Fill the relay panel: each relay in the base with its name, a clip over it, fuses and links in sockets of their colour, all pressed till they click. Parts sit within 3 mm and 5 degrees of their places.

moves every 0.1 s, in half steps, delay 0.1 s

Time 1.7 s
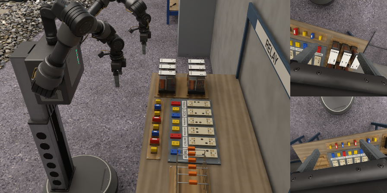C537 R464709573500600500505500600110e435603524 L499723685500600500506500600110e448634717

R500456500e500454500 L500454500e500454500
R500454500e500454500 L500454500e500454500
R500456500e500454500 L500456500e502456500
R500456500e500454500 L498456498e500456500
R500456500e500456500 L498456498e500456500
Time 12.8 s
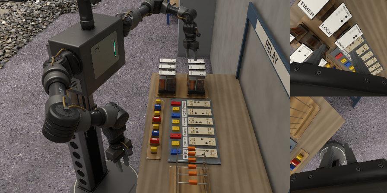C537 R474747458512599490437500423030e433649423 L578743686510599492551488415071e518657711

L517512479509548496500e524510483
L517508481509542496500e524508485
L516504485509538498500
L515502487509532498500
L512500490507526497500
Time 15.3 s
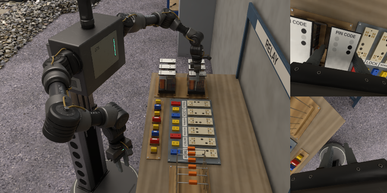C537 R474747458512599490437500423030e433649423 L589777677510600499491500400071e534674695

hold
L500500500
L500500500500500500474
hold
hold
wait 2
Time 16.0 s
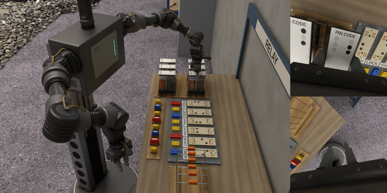C537 R474747458512599490437500423030e433649423 L589777677510600499490500400056e534674695

hold
L500496500
L500474500
L501448494
L500430471
L495426441
L490444408
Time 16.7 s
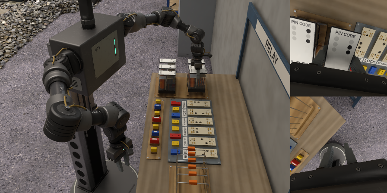C537 R474747458512599490437500423030e433649423 L590772677509600499491500400056e534671697

L491464385
L489486373
L491490373e543518444
L489494377e545518438
L489492375e547520428
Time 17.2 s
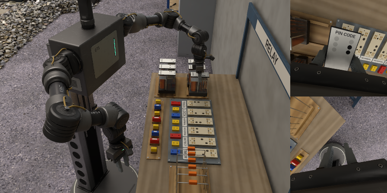C537 R474747458512599490437500423030e433649423 L588764650509600500491501400056e541673689

L487492374e546518422
L487492374e547506416
L487494374498502500500e549490408
L488496379e546486404
L490504387e538494404
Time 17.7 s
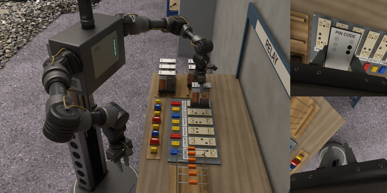C537 R474747458512599490437500423030e433649423 L586764619509600499490500400056e552676670

L489516401e528508410
L492528433e514520436
L495532466e506518462
L498522491
hold
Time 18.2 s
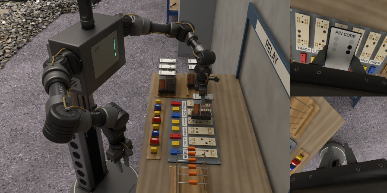C537 R474747458512599490437500423030e433649423 L585770598510600499490500401056e558678652

hold
hold
hold
hold
hold
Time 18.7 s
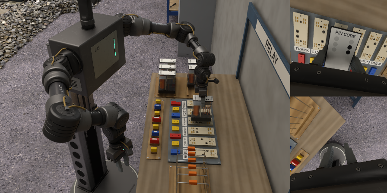C537 R474747458512599490437500423030e433649423 L585771598510600499490500401056e558678651

L498492502
hold
hold
L498492498
hold
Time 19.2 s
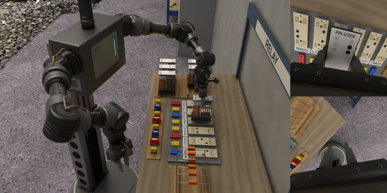C537 R474747458512599490437500423030e433649423 L584771599510600499490500401056e558678651

hold
L498504502
L498516502
L496526501502500500500
L498528498
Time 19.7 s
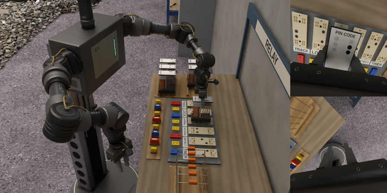C537 R474747458512599490437500423030e433649423 L584773599510600499490500401056e558679651

L498534500
L498534500
L498540502
hold
L500528502
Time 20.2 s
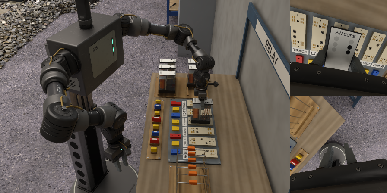C537 R472747458512599490437500423030e433649423 L584777598510600499490500401056e558682649

L500514502
L500504502
L500494500
L500492500500500500500
hold
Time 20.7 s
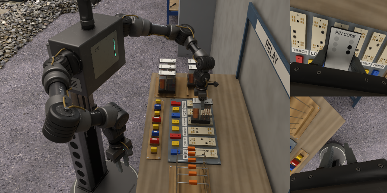C537 R474747458512599490437500423030e433649423 L584777598510600499490500401056e558682650

hold
hold
hold
L500498500500500500515
hold
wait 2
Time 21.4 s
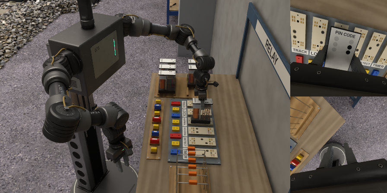C537 R474747458512599490437500423030e433649423 L584776598510599499490500401064e558682650

hold
hold
L498486502
L498460500
L500438502
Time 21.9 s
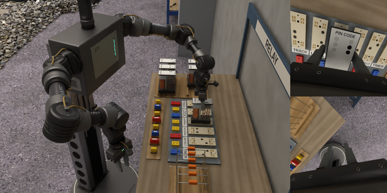C537 R474747458512599490437500423030e433649423 L584776598510600499490500401071e558681650

L500434510
L503446533e503448531
L506470567
L509490598
L508498619
